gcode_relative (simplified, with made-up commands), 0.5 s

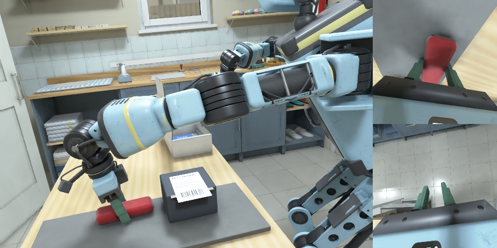R 453 -434 926, 27 -41 -87, -85 -52 -2, 30. L 597 468 826, -21 -12 -97, 50 -86 0, 52. Base. Camera 277 967 1220, 25 -92 -31, -97 -24 -9

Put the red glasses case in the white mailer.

T2 G91 G1 X-0.4 Y0.1 Z53.5 A0.0 B0.0 C0.0 S41.7
